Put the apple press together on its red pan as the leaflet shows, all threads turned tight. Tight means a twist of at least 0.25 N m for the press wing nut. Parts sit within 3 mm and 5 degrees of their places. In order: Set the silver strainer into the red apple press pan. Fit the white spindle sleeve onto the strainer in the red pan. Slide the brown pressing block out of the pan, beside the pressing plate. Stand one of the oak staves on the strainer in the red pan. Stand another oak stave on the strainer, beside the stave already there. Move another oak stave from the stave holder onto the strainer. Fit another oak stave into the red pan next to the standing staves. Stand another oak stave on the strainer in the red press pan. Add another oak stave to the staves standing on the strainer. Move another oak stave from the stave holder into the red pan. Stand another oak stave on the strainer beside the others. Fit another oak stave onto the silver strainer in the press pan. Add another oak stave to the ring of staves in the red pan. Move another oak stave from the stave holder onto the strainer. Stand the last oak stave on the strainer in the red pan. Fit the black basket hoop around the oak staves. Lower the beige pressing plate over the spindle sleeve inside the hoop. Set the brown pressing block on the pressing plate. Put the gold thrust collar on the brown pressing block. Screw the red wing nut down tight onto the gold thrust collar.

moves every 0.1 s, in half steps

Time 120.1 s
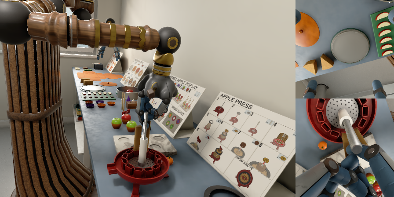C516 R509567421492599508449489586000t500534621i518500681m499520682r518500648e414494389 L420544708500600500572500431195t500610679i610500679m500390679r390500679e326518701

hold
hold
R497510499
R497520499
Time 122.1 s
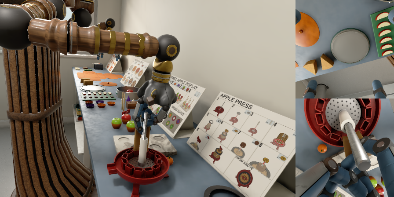C516 R509572421492599508449489586000t500534619i530500680m500531682r518500648e414498390 L420544708500600500572500431195t500610679i610500679m500390679r390500679e326518701

Rt500500501m500500498
Rt500500502m500498498
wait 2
R498484501t500500501
R498466504500502500500t500500499
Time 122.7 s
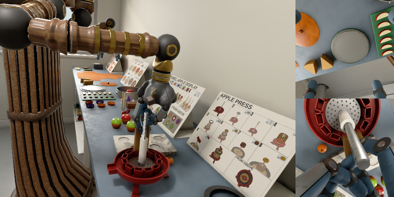C516 R509571421492599508449489586000t500534621i530500679m500530679r518500648e414497390 L420544708500600500572500431195t500610679i610500679m500390679r390500679e326518701

R495448524500504500500e507472496
R497442550500506500500e515470498
R497460578498508501500e525486504
R496486600501512502500t500500501e533504509
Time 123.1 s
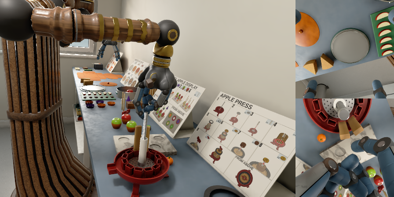C516 R509562428493599508453490588000t500534619i530500679m500530679r518500648e417492390 L420544708500600500572500431195t500610679i610500679m500390679r390500679e326517701

R496498609501512502500t500500502e539512512
R495500610501512502500t500500502e546510515
R495498610501512502500
R494498608501512502500
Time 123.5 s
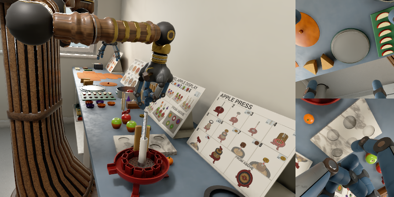C516 R508561455492599508462490592000t500535621i530500679m500530679r518500648e426494393 L420544709500600500572500431195t500610679i610500679m500390679r390500679e326518701

R495498607501514502500t500499499
R496498609501514502500e563510528
R495498610503512501500e565506532
R495500610503512501500
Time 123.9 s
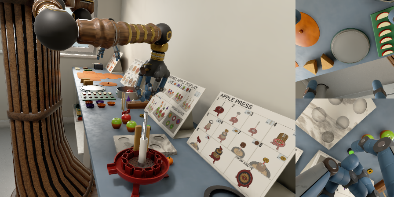C516 R508561476492599508471490595000t500534619i530500679m500530679r518500648e440496399 L420544709500600500572500431195t500610679i610500679m500390679r390500679e326518701

R494500608501512502500t500500501
R495498607501512502500t500500502
R495498607500512500500e570510549
R495498607500512500500t500500502e572508555
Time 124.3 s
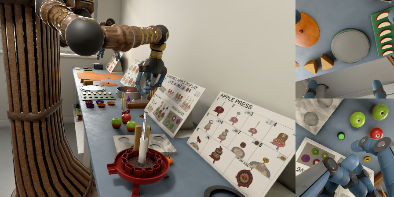C516 R507561503492599509481490598000t500534621i530500679m500530679r518500647e456499410 L420544709500600500572500431195t500610679i610500679m500390679r390500679e326518701

R495498607501512502500e573506562
R494498608503512501500t500500499e569508566
R494498605502514499500e565512571
R494498605500514500500e565510576
